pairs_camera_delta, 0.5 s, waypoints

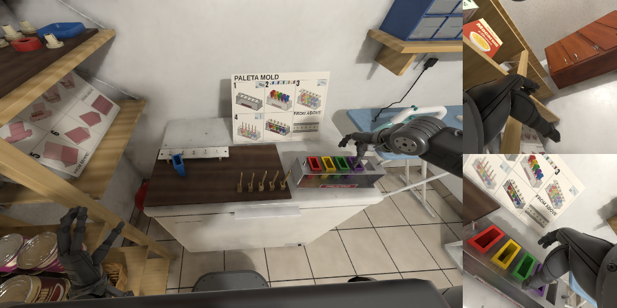R 400 -1 570, 0 65 76, -2 -76 65, 73, tips 12 -3 105, 20 82 106, 5 82 105, -8 34 55, -18 33 49. L -280 143 364, 10 -80 59, 30 59 75, 81, tips 13 10 103, 18 -89 104, 3 -90 105, -11 -90 102, -24 -88 86. Base. Head -3 50. Camera 587, 0 -64 -77

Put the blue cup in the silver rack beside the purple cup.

R: position x=-209 y=-5 z=+2 rotation rx=-0.1 ry=-5.5 rz=-6.3 grip=+1 thumb thumb_x=+0 thumb_y=+0 thumb_z=+0 index index_x=+0 index_y=+0 index_z=+0 middle middle_x=+0 middle_y=+0 middle_z=+0 ring ring_x=+0 ring_y=+0 ring_z=+0 little little_x=+0 little_y=+0 little_z=+0 | L: position x=+0 y=+0 z=+1 rotation rx=-0.1 ry=+0.0 rz=+0.0 thumb thumb_x=+0 thumb_y=+0 thumb_z=+0 index index_x=+0 index_y=+0 index_z=+0 middle middle_x=+0 middle_y=+0 middle_z=+0 ring ring_x=+0 ring_y=+0 ring_z=+0 | base forward=+0 left=+0 turn_left=+0.0 | head pan=+0.2 tilt=+0.0
